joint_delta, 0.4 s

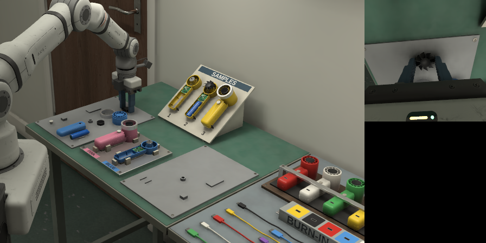R joints 24 69 59 0 51 24, 699 -285 14, 0 0 -100, -75 -67 0, 39. Torso joints 550. Base. Camera -1230 -451 942, 89 -1 -45, 0 -100 2

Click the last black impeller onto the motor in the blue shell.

R515432583500484499496 B500500500
